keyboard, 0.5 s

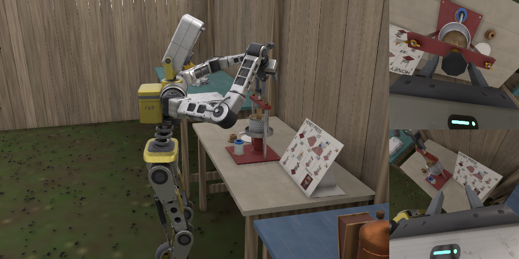R 316 362 1675, 37 66 65, 87 0 -50, 52. L 368 545 2195, 0 100 -1, -26 1 97, 70. Base. Camera 946, -1 33 94, 100 3 0

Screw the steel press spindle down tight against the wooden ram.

L> r25
